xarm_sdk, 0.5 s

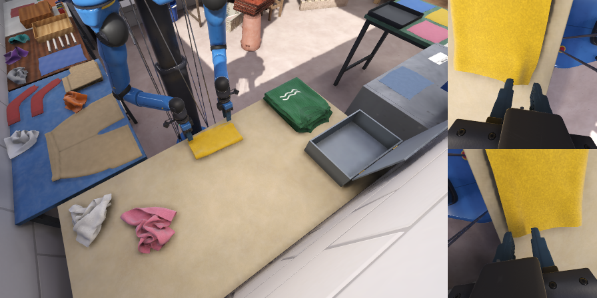R 251 -114 866, 16 0 -99, 99 -5 16, 29. L 253 141 867, 16 -1 -99, -99 5 -16, 29. Base. Camera 939 -247 1792, -47 23 -85, 53 85 -6
right.set_servo_cartesian([251.3, -113.6, 866.0, 170.6, -0.2, 87.4])
right.set_gripper_position(260)
left.set_servo_cartesian([253.0, 140.7, 866.6, -170.7, -0.2, -92.8])
left.set_gripper_position(264)
base.move(0.0, 0.0, 0.0)

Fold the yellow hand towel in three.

right.set_servo_cartesian([250.6, -113.8, 886.6, 172.9, -0.1, 87.4])
left.set_servo_cartesian([252.0, 141.0, 886.6, -172.7, -0.1, -92.8])
base.move(-0.1, -0.1, 0.0)
